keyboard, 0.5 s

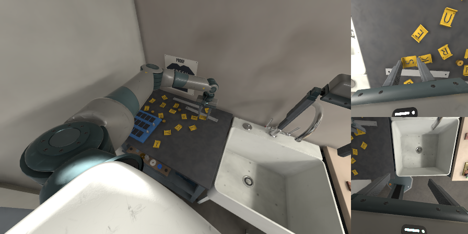R 389 291 181, 0 100 0, 78 0 -63, 128. L 202 641 578, 0 100 1, -93 0 37, 48. Base. Head 39 48. Camera 707, 0 75 66, 100 0 0

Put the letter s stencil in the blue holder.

R> a1 L> a120 r3 w8 q21 x4
